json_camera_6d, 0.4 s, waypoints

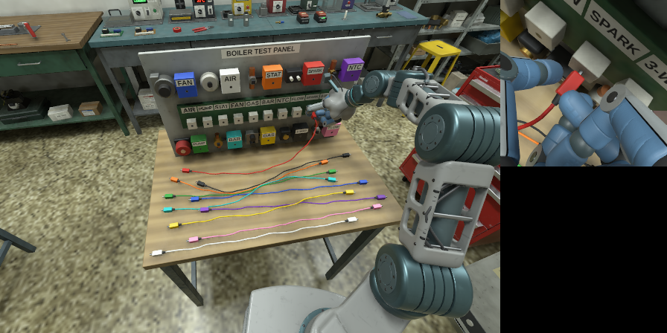R 253 -190 836, -34 9 94, 94 0 34, 5, tips 0 -39 154, -23 0 98, 0 -15 133, -1 0 149. Base. Head 9 50. Camera 697, 0 -65 -76
{"arm": {"position": [0.253, -0.190, 0.836], "rotation": [-0.025, -0.996, 0.082, 0.940, 0.004, 0.341], "gripper": 0.005, "thumb": [0.000, -0.039, 0.154], "index": [-0.023, 0.000, 0.098], "middle": [0.000, -0.015, 0.133], "ring": [-0.001, 0.000, 0.149]}, "base": [0.000, 0.000, 0.000], "head": [0.155, 0.864]}

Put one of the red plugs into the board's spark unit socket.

{"arm": {"position": [0.251, -0.190, 0.836], "rotation": [-0.027, -0.996, 0.082, 0.940, 0.003, 0.341], "gripper": 0.009, "thumb": [0.000, -0.039, 0.157], "index": [-0.023, 0.000, 0.098], "middle": [0.000, -0.011, 0.138], "ring": [0.002, 0.000, 0.148]}, "base": [0.000, 0.000, 0.000], "head": [0.154, 0.864]}
